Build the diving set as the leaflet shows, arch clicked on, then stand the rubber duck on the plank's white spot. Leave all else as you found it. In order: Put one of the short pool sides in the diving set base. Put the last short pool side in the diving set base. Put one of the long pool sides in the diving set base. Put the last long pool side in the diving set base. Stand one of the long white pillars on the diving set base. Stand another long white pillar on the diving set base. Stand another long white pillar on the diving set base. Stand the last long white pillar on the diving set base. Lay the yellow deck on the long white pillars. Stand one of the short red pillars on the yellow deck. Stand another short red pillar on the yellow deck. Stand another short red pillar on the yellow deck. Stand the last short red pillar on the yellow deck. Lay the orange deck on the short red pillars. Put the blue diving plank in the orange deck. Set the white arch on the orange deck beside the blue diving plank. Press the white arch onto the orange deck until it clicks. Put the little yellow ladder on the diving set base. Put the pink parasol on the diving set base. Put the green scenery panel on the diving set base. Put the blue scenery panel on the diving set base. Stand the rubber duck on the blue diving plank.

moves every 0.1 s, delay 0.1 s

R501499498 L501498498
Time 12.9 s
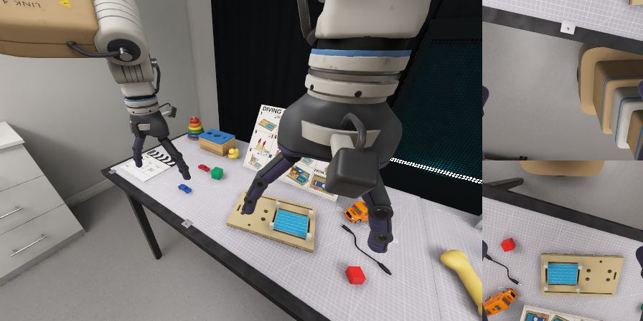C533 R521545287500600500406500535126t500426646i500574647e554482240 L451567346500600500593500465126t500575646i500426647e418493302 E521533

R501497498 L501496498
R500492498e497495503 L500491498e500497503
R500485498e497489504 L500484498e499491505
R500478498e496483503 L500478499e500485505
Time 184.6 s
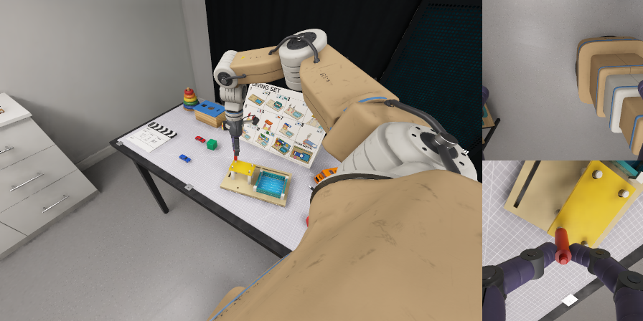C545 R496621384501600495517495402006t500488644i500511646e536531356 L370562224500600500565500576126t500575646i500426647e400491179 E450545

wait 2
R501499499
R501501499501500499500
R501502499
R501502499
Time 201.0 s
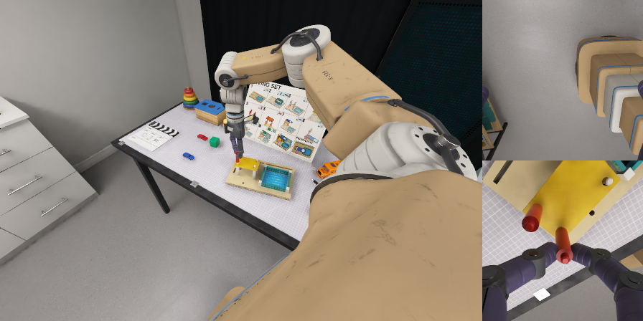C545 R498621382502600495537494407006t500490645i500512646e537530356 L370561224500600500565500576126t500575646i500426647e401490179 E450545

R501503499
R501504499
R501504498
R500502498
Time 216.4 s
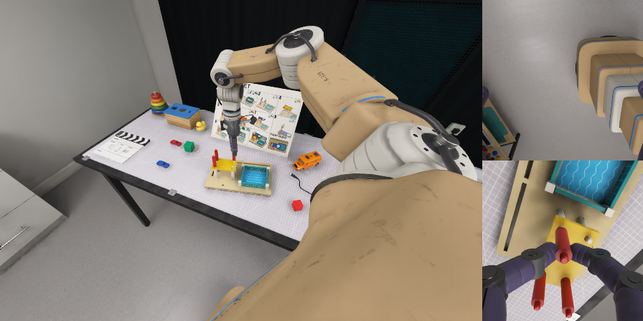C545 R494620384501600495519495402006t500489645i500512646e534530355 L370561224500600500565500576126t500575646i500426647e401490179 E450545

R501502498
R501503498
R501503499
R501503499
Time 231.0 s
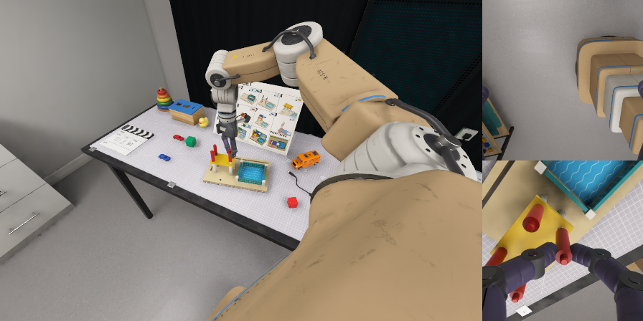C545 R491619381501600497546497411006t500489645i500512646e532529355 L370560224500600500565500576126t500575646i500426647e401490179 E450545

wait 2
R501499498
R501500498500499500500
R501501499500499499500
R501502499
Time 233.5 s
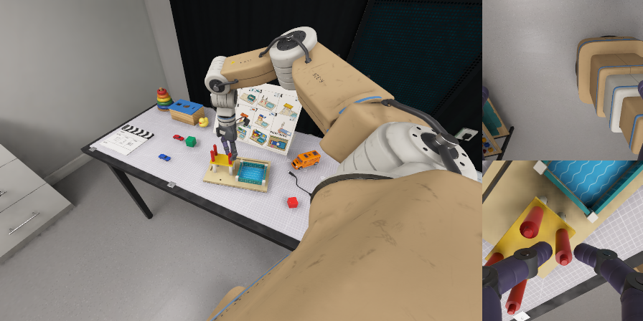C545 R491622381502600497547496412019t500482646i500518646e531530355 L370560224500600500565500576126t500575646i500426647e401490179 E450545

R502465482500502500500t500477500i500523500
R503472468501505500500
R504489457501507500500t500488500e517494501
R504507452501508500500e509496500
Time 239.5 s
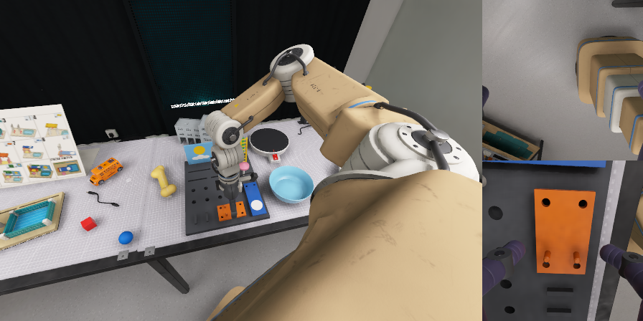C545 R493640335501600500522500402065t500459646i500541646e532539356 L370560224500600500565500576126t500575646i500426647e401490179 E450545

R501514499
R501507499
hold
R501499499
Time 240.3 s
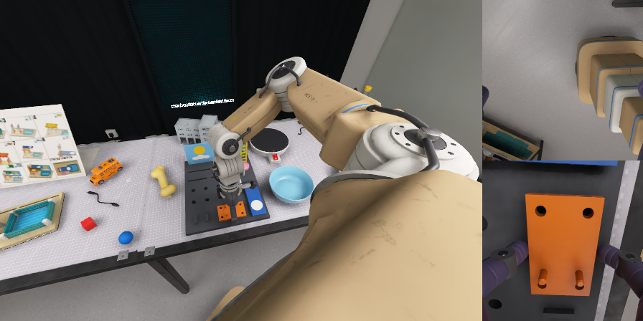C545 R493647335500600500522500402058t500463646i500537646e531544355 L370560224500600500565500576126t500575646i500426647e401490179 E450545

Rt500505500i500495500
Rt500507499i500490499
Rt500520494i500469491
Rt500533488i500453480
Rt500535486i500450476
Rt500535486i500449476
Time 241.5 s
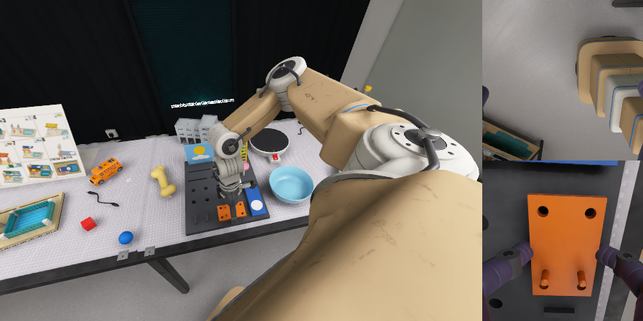C545 R493647335500600500522500402051t500467645i500535646e531544355 L370560224500600500565500576126t500575646i500426647e401490179 E450545

R488470515501501500500
R480465525500502500500e495475499
R476462530500502500500
R474461532500502500500
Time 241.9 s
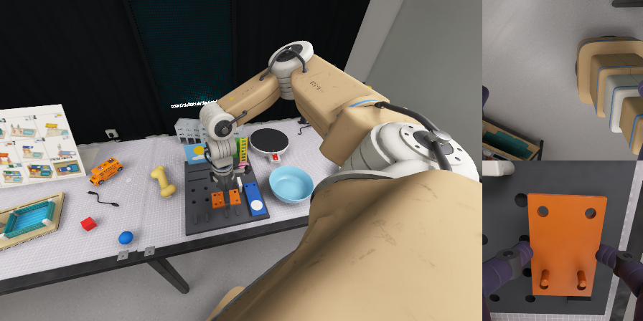C545 R487634343500600500520500402051t500467645i500535646e531537356 L370560224500600500565500576126t500575646i500426647e401490179 E450545

R475461531500502500500
R475461531500502500500
R477465528501502500500
R479468525501502500500
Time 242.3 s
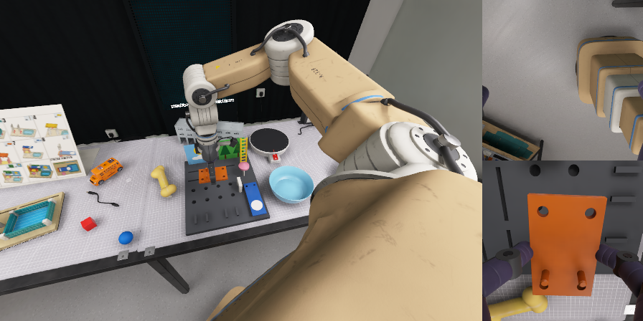C545 R476618357500600500517500401051t500467645i500535646e527528354 L370560224500600500565500576126t500575646i500426647e401490179 E450545

R485476519
R491484512501501500500
R496491506
hold
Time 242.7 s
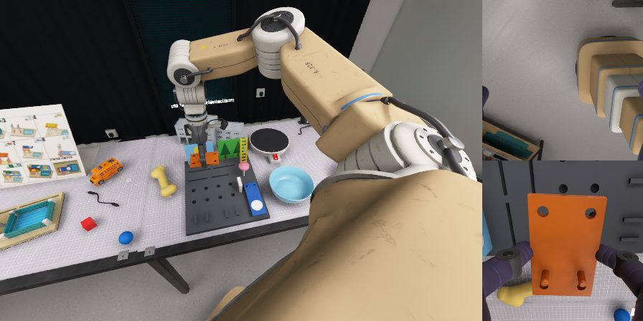C545 R470610364500600500515500401051t500467645i500535646e520523350 L370560224500600500565500576126t500575646i500426647e401490179 E450545

hold
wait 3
R502499498
hold
hold
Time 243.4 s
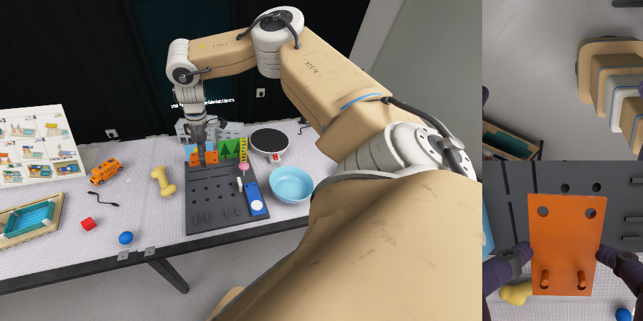C545 R470610364500600501515501401051t500467645i500535646e520522350 L370560224500600500565500576126t500575646i500426647e401490179 E450545

hold
B501501500
B504504502
B508508504
B512512505
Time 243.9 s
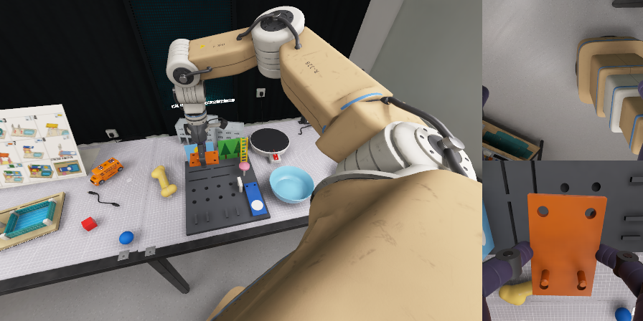C545 R470610364499600501515501401051t500467645i500535646e519523350 L370560224500600500565500576126t500575646i500426647e401490179 E450545

B517516507
B521520508
B525525510
B528529512
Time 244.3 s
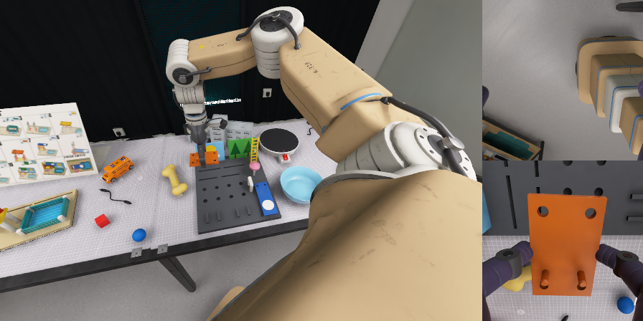C545 R470610364500600500515501401051t500467645i500535646e519523350 L370560224500600500565500576126t500575646i500426647e401490179 E450545

B531532514
B535535515
B538538516
B540540517
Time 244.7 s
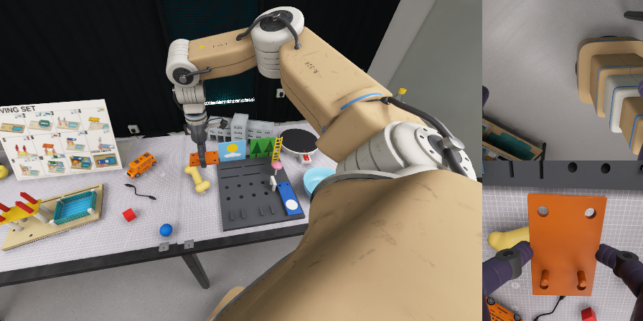C545 R470610364500600501515501401051t500467645i500535646e519523350 L370560224500600500565500576126t500575646i500426647e401490179 E450545

B541542517
B543544518
B543545519
B544545519
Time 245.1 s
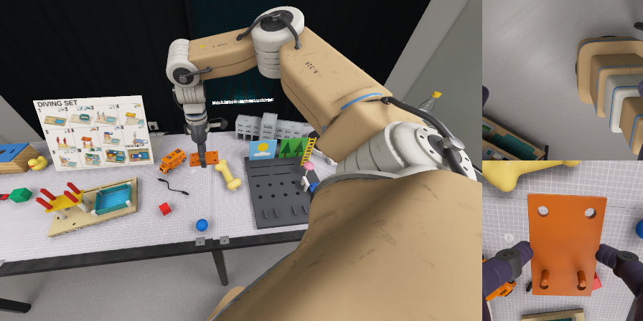C545 R470610364500600500515501401051t500467645i500535646e516523350 L370560224500600500565500576126t500575646i500426647e398490178 E450545

B545545519
B545546519
B545546519
B544545519
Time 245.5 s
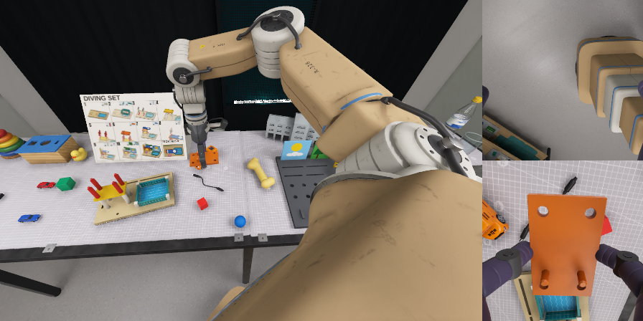C545 R470610364500600501515501401051t500467645i500535646e516522350 L370560224500600500565500576126t500575646i500426647e398490178 E450545

B542543518
B541541517
B539539516
B535536515
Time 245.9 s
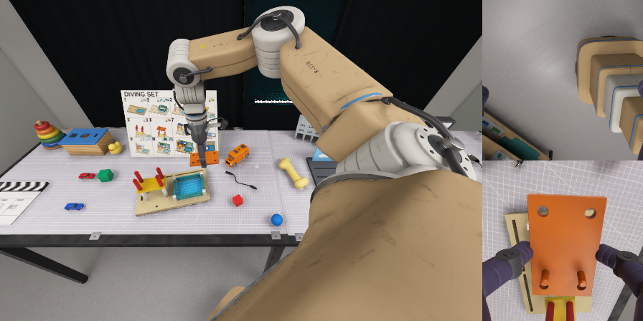C545 R470609364500600501515501401051t500467645i500535646e520522350 L370560224500600500565500576126t500575646i500426647e401490179 E450545

B534534514
B531531513
B527528512
B523523510
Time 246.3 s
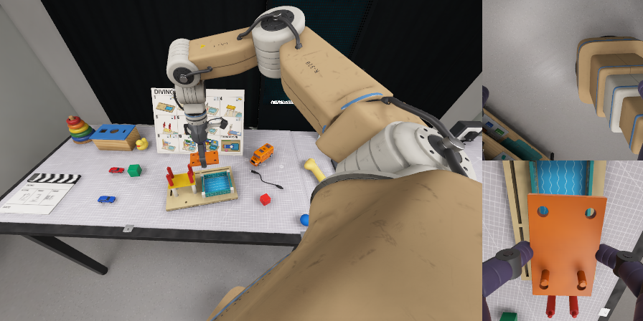C545 R470609364500600501515501401051t500467645i500535646e520522350 L370560224500600500565500576126t500575646i500426647e402490179 E450545

B519519508
B515515506
B511511504
R502499500 B507507503
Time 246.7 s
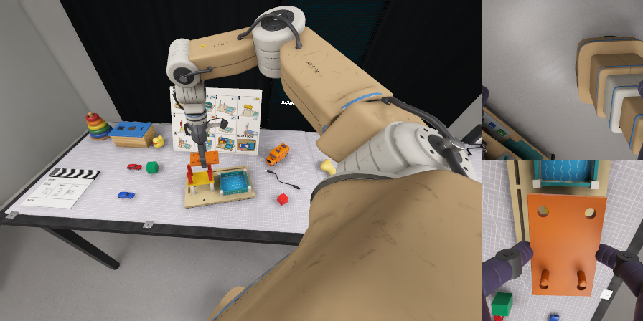C545 R471609364500600501515501401051t500467645i500535646e521522350 L371560224500600500565500576126t500575646i500426647e402490179 E450545

hold
hold
Rt500530490i500454480
hold
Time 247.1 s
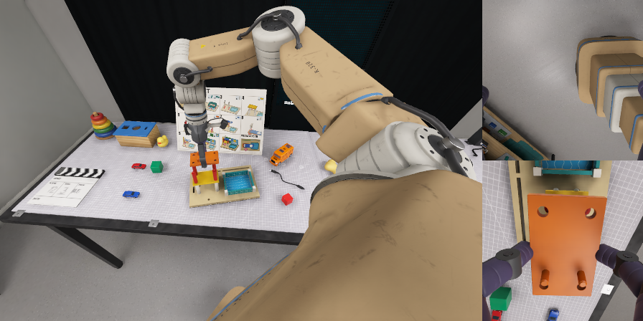C545 R470609364500600501515501401051t500467645i500535646e521522350 L370560224500600500565500576126t500575646i500426647e402490179 E450545

hold
hold
hold
hold
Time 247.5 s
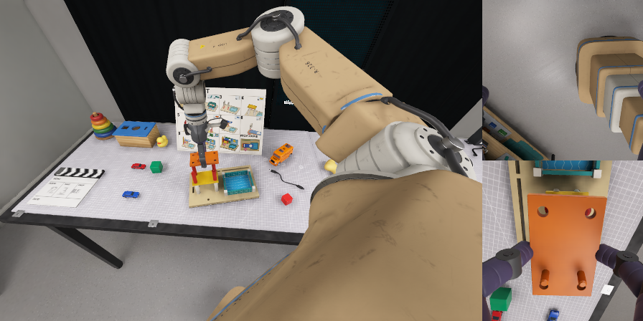C545 R470610364500600501515501401051t500467645i500535646e520523350 L370560224500600500565500576126t500575646i500426647e401490179 E450545

R497506497499499500500
R493514495
R495514496
R499510498
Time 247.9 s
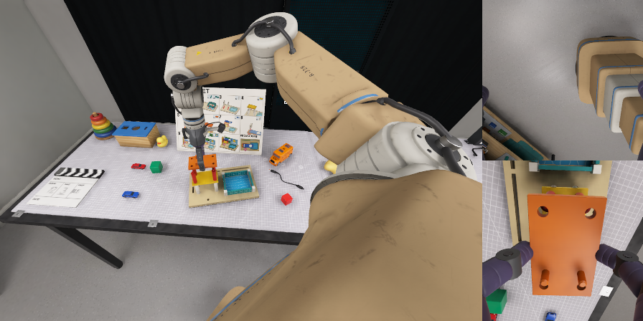C545 R468614363500600499516499401051t500467645i500535646e518525350 L370560224500600500565500576126t500575646i500426647e401490179 E450545

R501507499
R502505499
R501502499
hold
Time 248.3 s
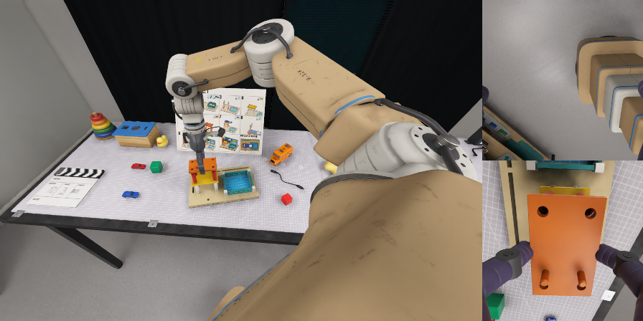C545 R468617363500600500516500401051t500467645i500535646e517527350 L370560224500600500565500576126t500575646i500426647e401490179 E450545

hold
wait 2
R501499499499499500500
R501500499
R501502499
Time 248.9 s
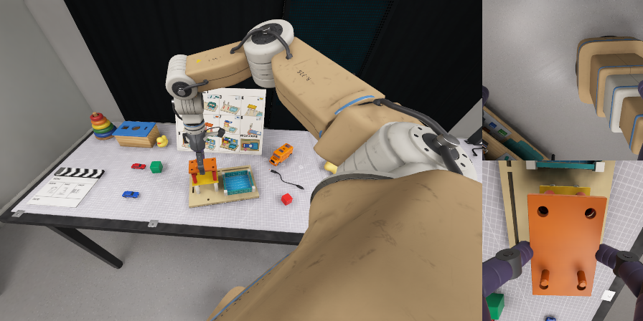C545 R468617363500600499516499401051t500467645i500535646e517527350 L370560224500600500565500576126t500575646i500426647e401490179 E450545

R501502499
R501501499
R501501499
R501502499
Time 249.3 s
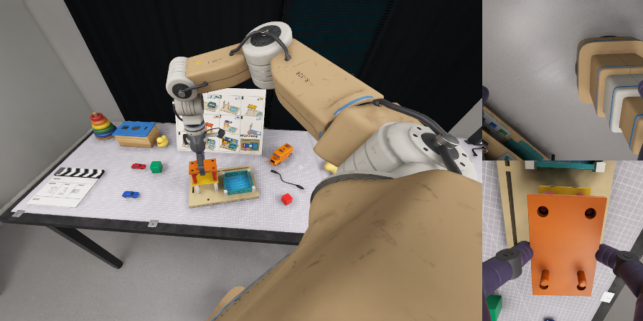C545 R468618363500600499517499401051t500467645i500535646e517528350 L370560224500600500565500576126t500575646i500426647e401490179 E450545

R501502499
R501502499
hold
hold
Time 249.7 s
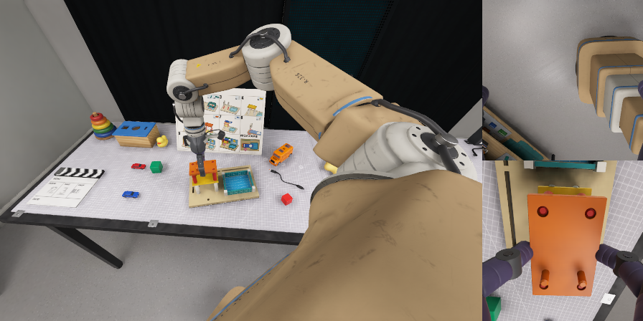C545 R468620363500600499517499401051t500467645i500535646e516529350 L370560224500600500565500576126t500575646i500426647e401490179 E450545

Rt500522494i500464488
R501500500t500508499i500487498
Rt500499500i500501500
Rt500497500i500503500
Rt500495500i500504500
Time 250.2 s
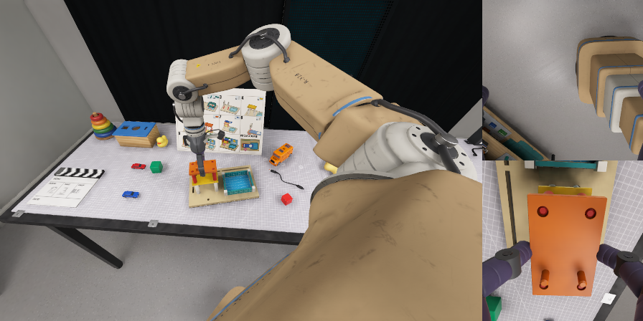C545 R468620363500600499517499401054t500466646i500536646e516529350 L370560224500600500565500576126t500575646i500426647e401490179 E450545

Rt500493500i500505500
hold
Ri500501500
R502496499
